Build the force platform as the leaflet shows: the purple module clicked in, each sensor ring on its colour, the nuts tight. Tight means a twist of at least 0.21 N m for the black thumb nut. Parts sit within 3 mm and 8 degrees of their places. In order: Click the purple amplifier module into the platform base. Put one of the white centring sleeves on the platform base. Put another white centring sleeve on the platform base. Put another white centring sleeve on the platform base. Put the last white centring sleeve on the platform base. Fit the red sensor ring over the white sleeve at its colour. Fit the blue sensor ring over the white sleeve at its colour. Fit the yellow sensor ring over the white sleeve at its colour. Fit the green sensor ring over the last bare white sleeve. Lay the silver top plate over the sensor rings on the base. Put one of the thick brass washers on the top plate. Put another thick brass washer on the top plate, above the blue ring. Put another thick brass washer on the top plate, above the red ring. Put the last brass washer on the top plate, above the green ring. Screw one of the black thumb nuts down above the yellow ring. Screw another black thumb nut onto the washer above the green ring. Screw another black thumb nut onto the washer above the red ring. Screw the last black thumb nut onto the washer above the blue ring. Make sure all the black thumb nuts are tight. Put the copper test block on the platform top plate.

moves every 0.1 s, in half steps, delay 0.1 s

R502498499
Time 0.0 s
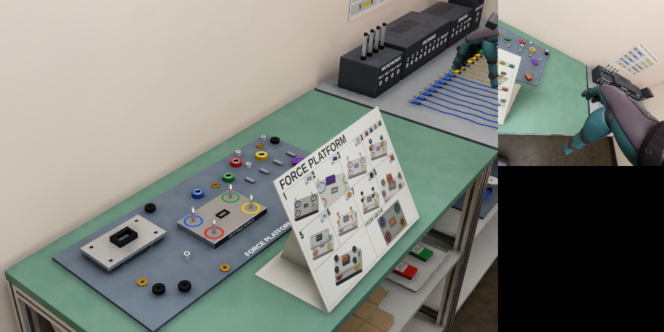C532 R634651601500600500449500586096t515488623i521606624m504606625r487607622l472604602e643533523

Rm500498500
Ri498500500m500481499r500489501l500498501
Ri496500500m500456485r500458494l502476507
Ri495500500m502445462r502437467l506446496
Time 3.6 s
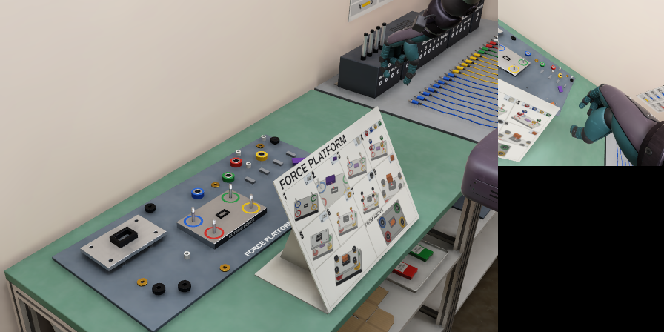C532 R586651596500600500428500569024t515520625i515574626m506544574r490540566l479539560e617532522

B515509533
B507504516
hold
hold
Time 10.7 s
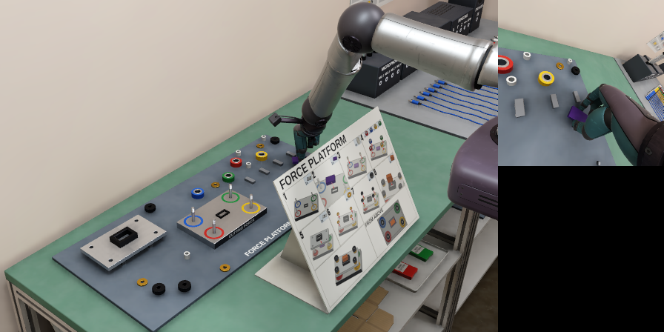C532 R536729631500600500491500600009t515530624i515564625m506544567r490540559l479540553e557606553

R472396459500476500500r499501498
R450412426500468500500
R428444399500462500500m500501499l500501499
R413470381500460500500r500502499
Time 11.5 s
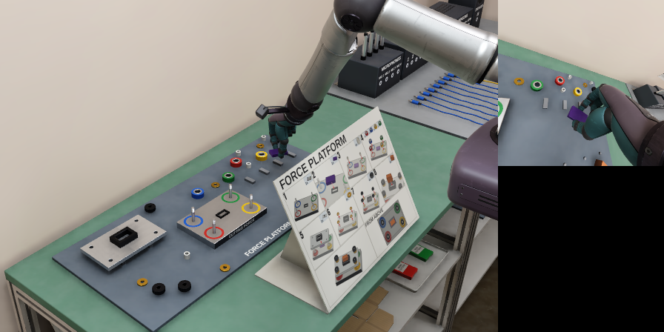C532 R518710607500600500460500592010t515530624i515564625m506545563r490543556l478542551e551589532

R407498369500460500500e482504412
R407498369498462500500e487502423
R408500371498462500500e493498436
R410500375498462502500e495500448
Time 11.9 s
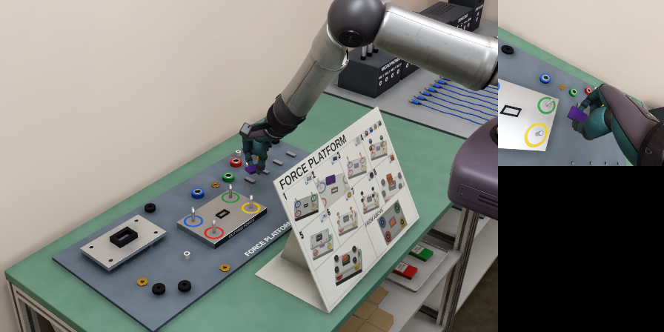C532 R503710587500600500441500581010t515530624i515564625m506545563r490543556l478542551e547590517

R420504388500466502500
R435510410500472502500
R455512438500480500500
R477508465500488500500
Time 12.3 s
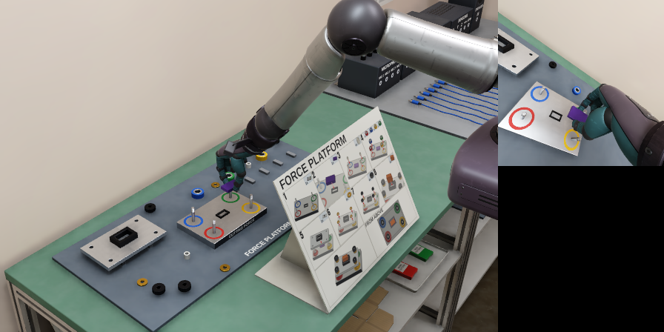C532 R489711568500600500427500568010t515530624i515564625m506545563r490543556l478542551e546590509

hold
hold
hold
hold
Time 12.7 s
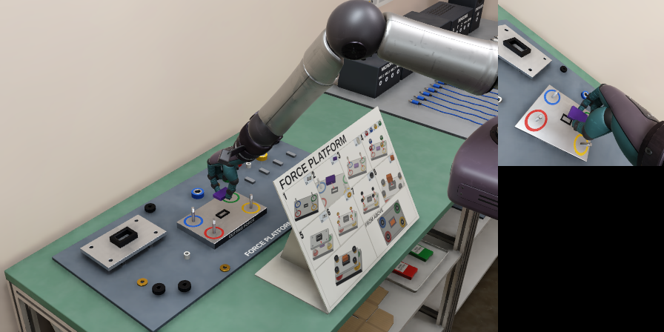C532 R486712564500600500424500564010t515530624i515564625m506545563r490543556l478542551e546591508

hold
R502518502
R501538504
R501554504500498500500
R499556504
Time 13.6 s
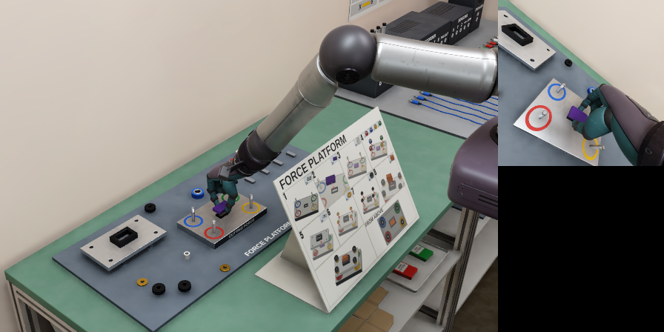C532 R485723565500600500423500564010t515530624i515564625m506545563r490543556l478542551e544602507

R504518499
R504518499
R502516500
R502518500
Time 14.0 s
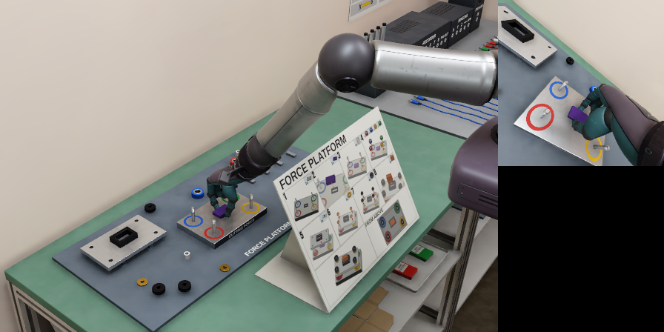C532 R485726564500600500423500564010t515530624i515564625m506545563r490543556l478542551e543605506

hold
hold
R504508499
R504502499
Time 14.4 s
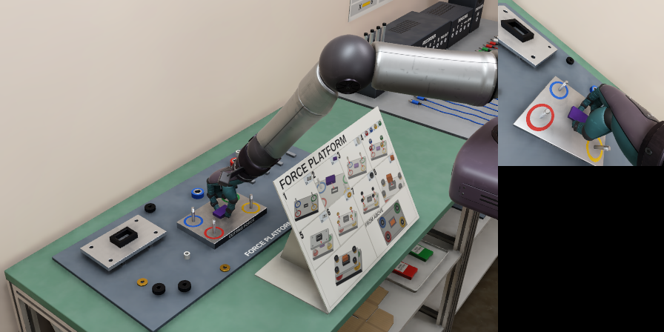C532 R485726565500600500423499564010t515529624i515563625m506545563r490543556l478542551e543606506

R504496499
R504490499
hold
hold
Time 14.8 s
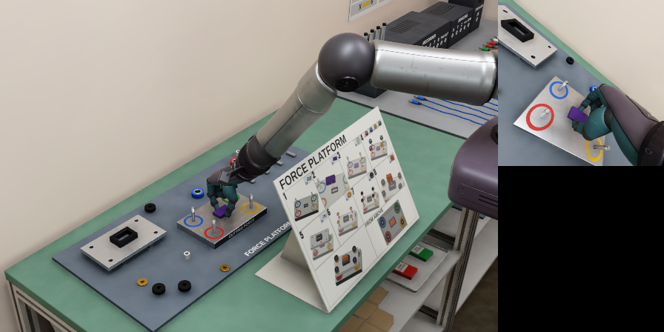C532 R485726565500600500423500564010t515529624i515563625m506545563r490543556l478542551e543605507

hold
hold
R504498499
hold
hold
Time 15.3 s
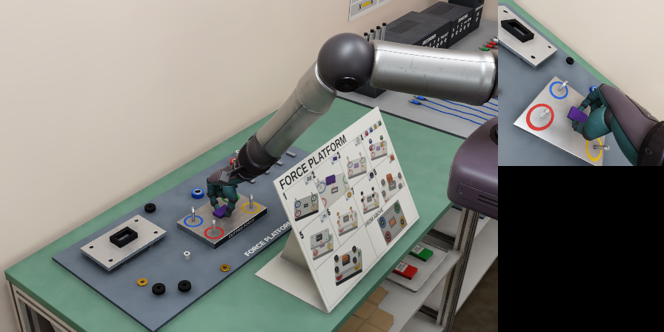C532 R485726565500600500423500564010t515529624i515564625m506545563r490543556l478542551e543605506

hold
R504496499t502522493i504478492
R504494499t500504499i500496499
R504492499t500498500i500502500
Rt500496500i500503500
Rt500491500i500507500m500500502r500499501l500499501
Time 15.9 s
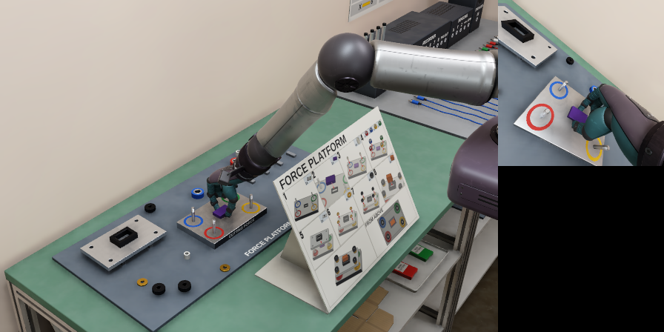C532 R486725564500600500423500564012t515528624i515566625m506545563r490543556l478542551e543605506

Ri500508500m500501504r500499502
Rt500495500i500505500m500500506r500498506l501498505
Rt500499500i500501500m500500506r500499504l501499503
Rt500501500m500499505r500499507l501499506
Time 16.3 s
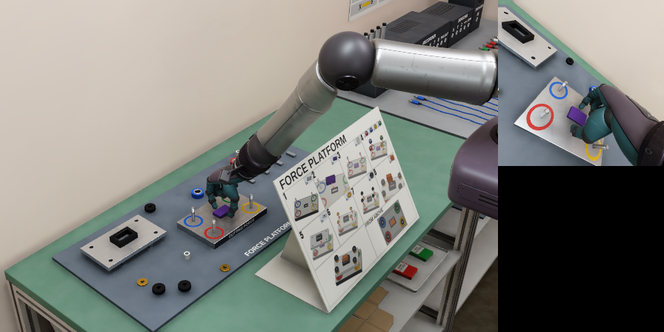C532 R486725564500600500423500564024t515520624i515574625m506545567r490542558l478541553e543604506

Rm500499504r500499505l500499504
Rm500500502l500499504
Rm500500502
R502490500r500500501
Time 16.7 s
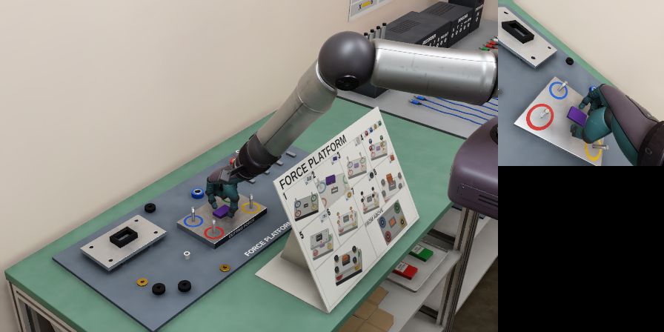C532 R486725564500600500423500564023t515521624i515573625m506544572r490540565l478539559e543604506

R502472500
R502448502m500499501
R504422501
R504408499
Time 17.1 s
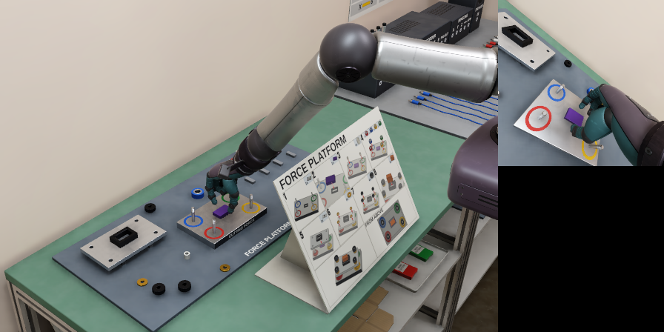C532 R485720565500600500423500564022t515521624i515573625m506544574r490540566l478539559e544601507

R504410499
R504426499
hold
R502476500
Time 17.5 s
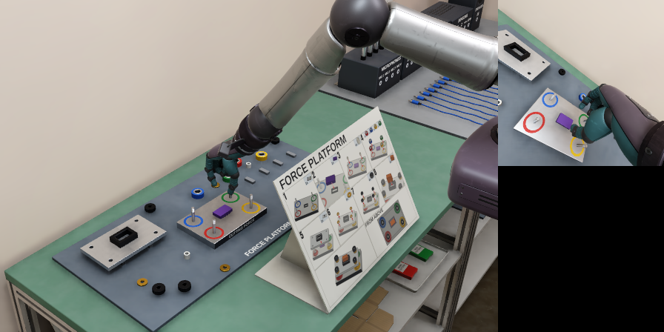C532 R486707565500600500423500564022t515521624i515573625m506543574r490540566l478539559e548587511

hold
hold
hold
R504498501
hold
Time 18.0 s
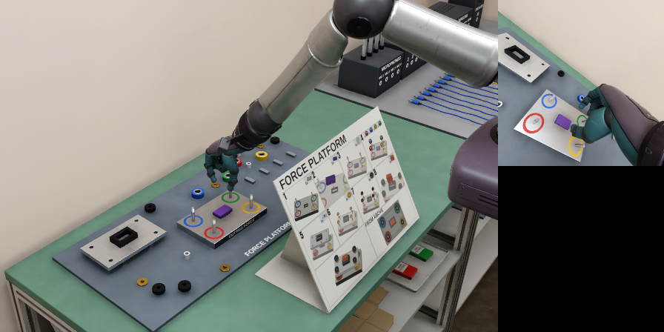C532 R485706564500600500423500564022t515521624i515573625m506543574r490540566l478539559e549584513

hold
R504498501
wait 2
R504498501
R504500499
R501502496500498500500
R501506490498496500500
R498508486498492498500
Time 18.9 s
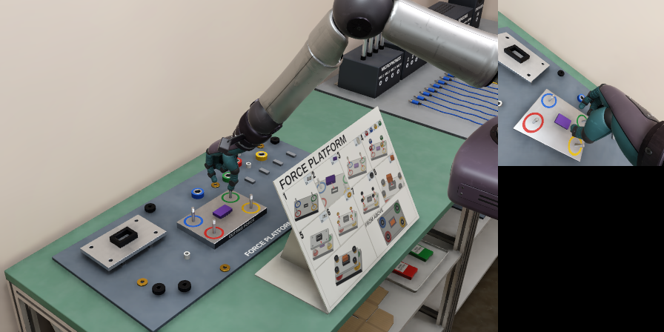C532 R486706564500600500423500563022t515521624i515573625m506543574r490540566l478539559e549584513

R497510480498490498500
R495512476495488497500
R494512469495486497500
R491512465494484497500
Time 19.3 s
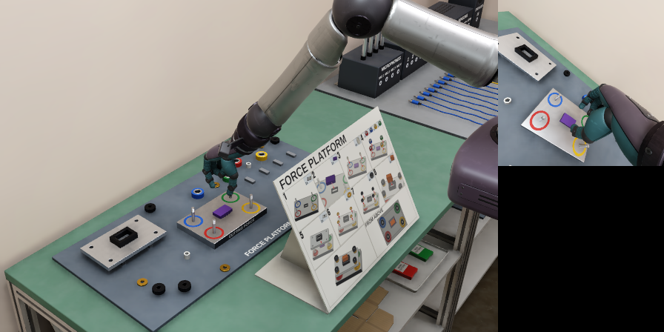C532 R485708561502600498419502559022t515521624i515573625m506543574r490540566l478539559e549584515

R488510459494484497500
R486506456492482497500e513496551
R483502452490480499500e513498549
R481498450490478499500e513498551
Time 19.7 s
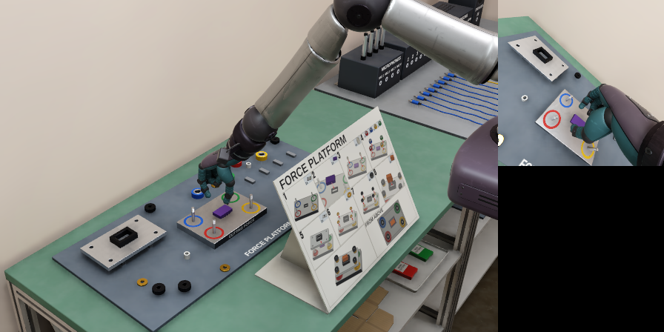C532 R483710555504600496415505553022t515521624i515573625m506543574r490540566l478539559e550584521

R479492446488476502500e513500551
R477486447488474502500e515498550
R475480447488474504500
R471474449489474506500
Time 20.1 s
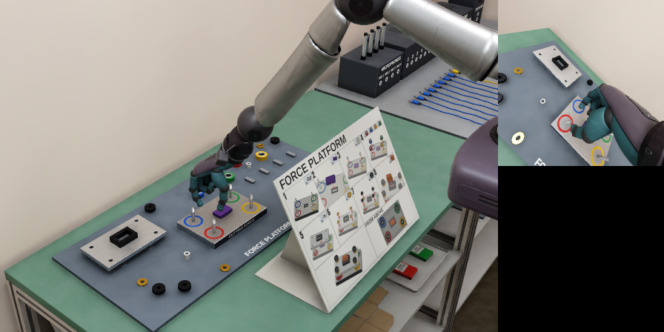C532 R479709546505599490409508540022t515521624i515573625m506543574r490540566l478539559e552583529

R469468452489474508500e517500548
R470464456489476510500e516500544
R472462459489478510500e516500540
R473462465491480511500e515502536
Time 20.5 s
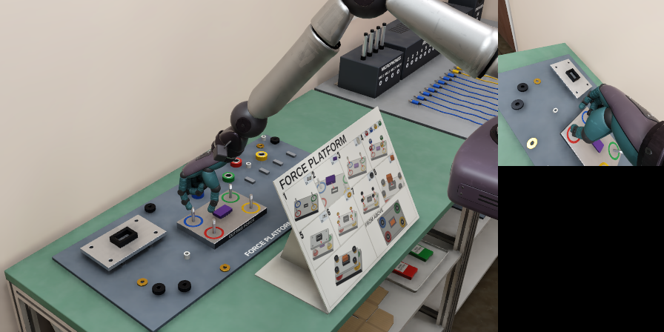C532 R474704538503599484404507527022t515521624i515573625m506543574r490540566l478539559e555583536

R476464471493482511500e512502531
R479468477493484511500e512502527
R483472480495488509500e509502521
R488478487497492506500e506504517
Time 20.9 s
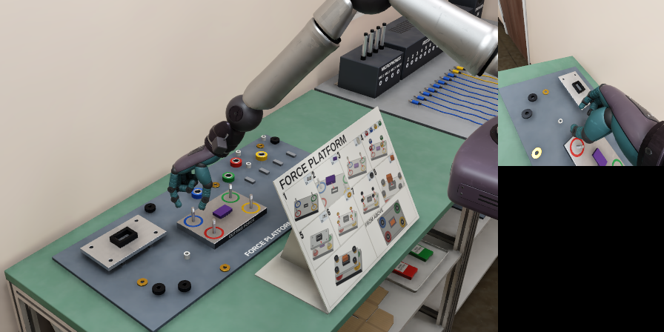C532 R470700534499598481402503518022t515521624i515573625m506543574r490540566l478539559e557582541

Re503504510
R497492496498498502500
hold
R502496500
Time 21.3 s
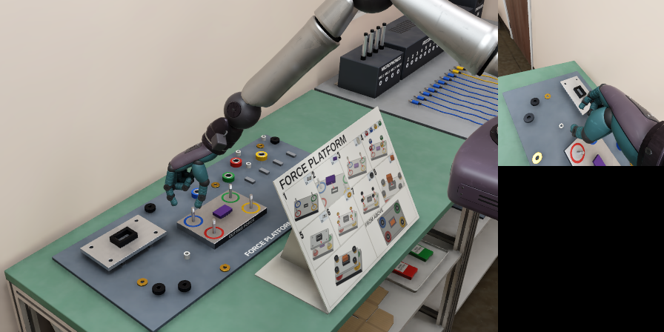C532 R468697532497598480401500514022t515521624i515573625m506543574r490540566l478539559e558582543

hold
hold
hold
R504522499t500503500i500496500
R504548499t500504500i500495500
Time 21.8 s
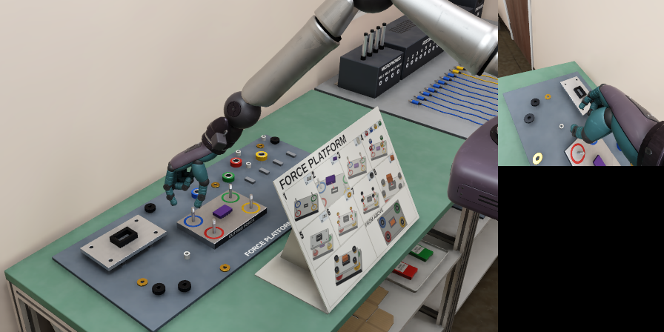C532 R468697532497598479401500514022t515521624i515573625m506543574r490540566l478539559e558583543

R504582499t500504500i500495500
R502604502500498502500t500504499i500496499
R502604500t501514497i502486496m500500498r500500498l501500498
R502590500t500503499i500495499m500501500r499500500l501500500
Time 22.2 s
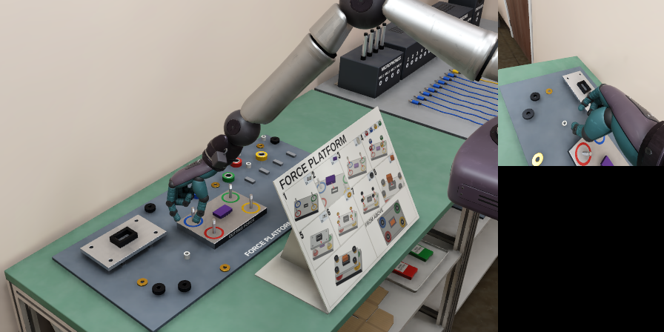C532 R468707532498598479401500514015t515525624i515568625m506543574r490540566l478539559e556591545

R504558499t501509498i501490498m500500498r500500498l500500498
Rt499493502i498508502m500500501r500500501l500500501
Ri499507502
hold
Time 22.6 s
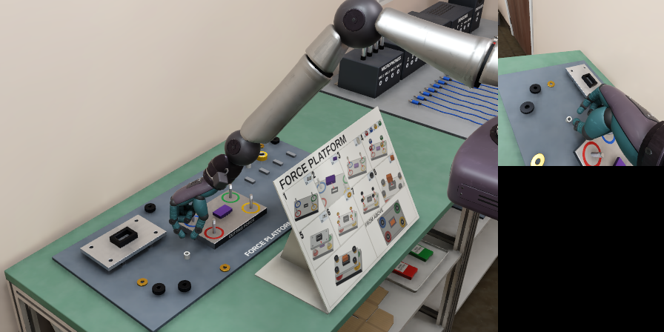C532 R468719532497598479401500514003t516533622i516559623m507543573r490540565l478539558e554602548

hold
Ri500501500
hold
R502498500
hold
R500498500
hold
R502498500
hold
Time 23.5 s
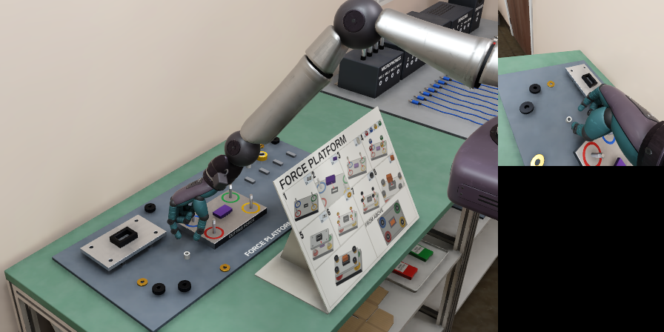C532 R467719532497598479401500514014t515526624i515567625m507543574r490540566l479539559e554602548

hold
R503514494
R500530488
R502546486
R500552488
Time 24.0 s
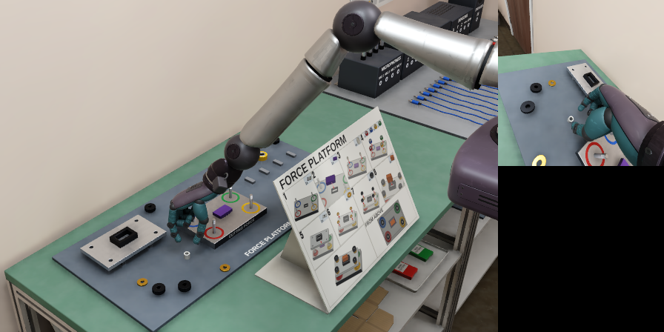C532 R467721531497598479401500514014t515526624i515567625m507543574r490540566l479539559e554604547

R501546494
R501536496
hold
hold
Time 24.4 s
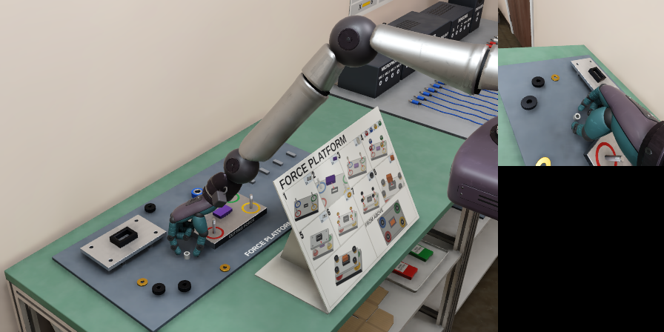C532 R467729529497598479401500514014t515526624i515567625m507543574r490540566l479539559e553611547

R504502499
hold
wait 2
Rt500506500i500495500
hold
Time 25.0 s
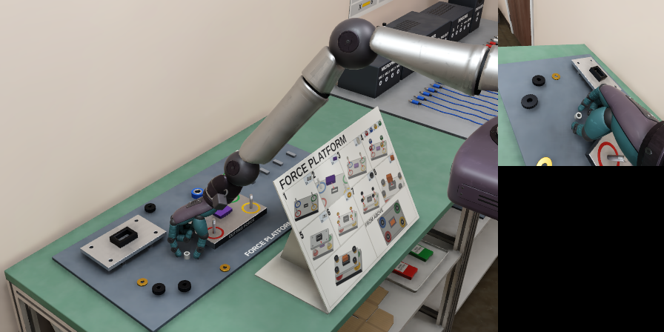C532 R467730529497598479401500514014t515526624i515567625m507543574r490540566l479539559e553612547

Ri500495500
Rt500505500i500495500
Rt500504500i500495500
Rt500505500i501494500
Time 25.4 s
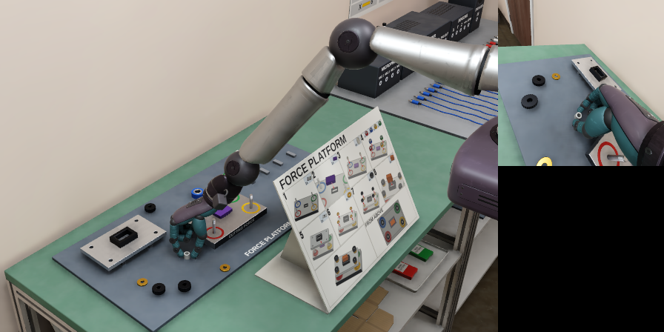C532 R467730529497598479401500514006t515532624i515562626m507543574r490540566l479539559e553612547

Rt500501500i500497500
Rt501506498i501494498
Rt501511496i502489496m500500497r500500497l500500498
Rt502516494i503486494l501500497
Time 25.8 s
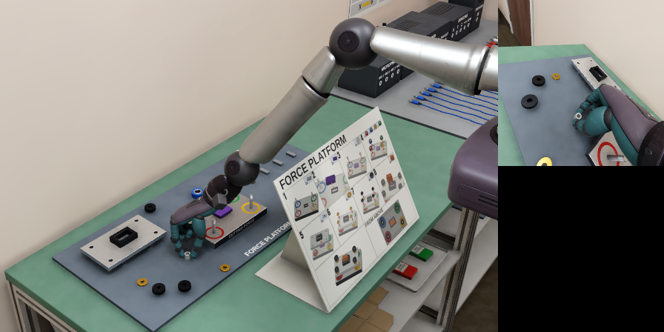C532 R467730529497598479401500514003t515533625i516558626m506543574r490540566l479539559e553612547

Rt501515495m500500497r500500497
Ri502486494m500500497r500500497l501501497
R502494500m500500497r500500497
R502474500m500500497l500500498
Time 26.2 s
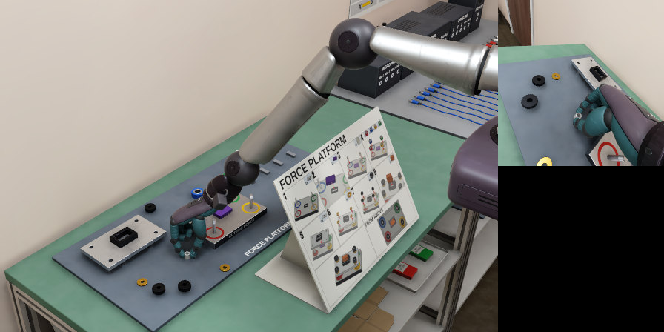C532 R467730529497598479401500514001t515535624i517558625m507543571r490540563l479539557e553612547

R502448500i502486495m500500497r500501497l500500498
R502410500
R504380499m500500497r500501497l500501498
R504356499
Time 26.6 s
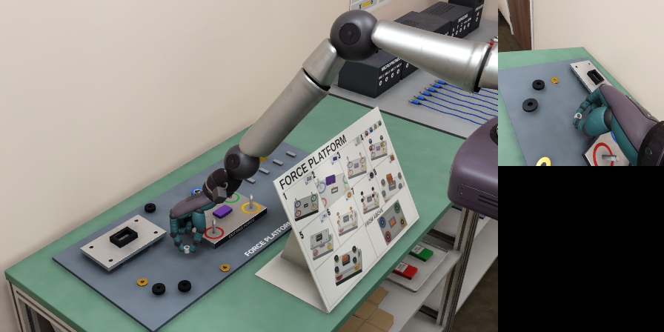C532 R467724529497598479401499514001t515535624i516558625m507544567r490541559l479540553e553606546

R504346501
R502342502t502514495m500501498r500501499l500501499
R504348501e530380455
R504370499e528400456
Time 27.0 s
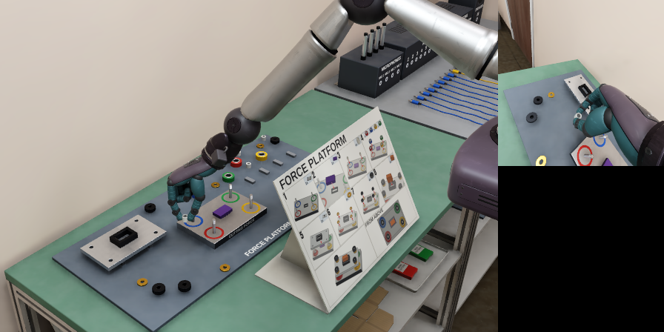C532 R467701529496598480401499514001t515535624i516558625m507544564r490541557l478541552e556586543

R504396499r499501499e523426463
R502434500e515456476
R502464502e508478487
Re501492494
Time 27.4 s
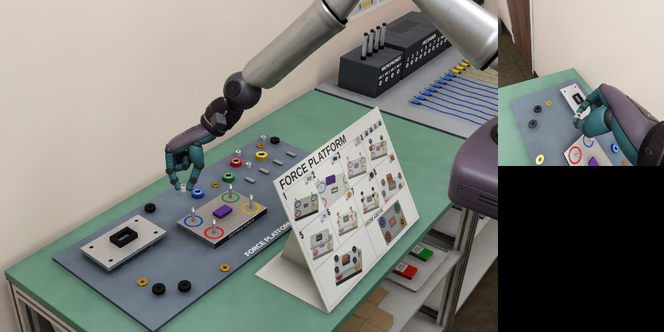C532 R467685529496598480401499514001t515535624i516558625m507545563r490542556l478541551e561572537

hold
hold
hold
hold
